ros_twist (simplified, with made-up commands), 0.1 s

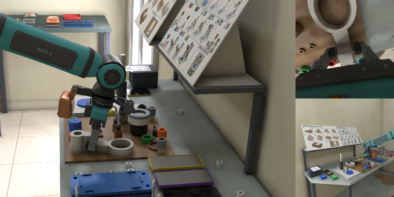R 522 -95 41, -18 10 -98, -48 -88 0, 78. Camera 51 -1216 637, 47 81 -35, 87 -49 4

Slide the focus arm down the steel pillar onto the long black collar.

twist: {linear: {x: -0.002, y: 0.043, z: 0.109}, angular: {x: 0.00, y: 0.01, z: -0.36}}
gripper: {position: 0.068}
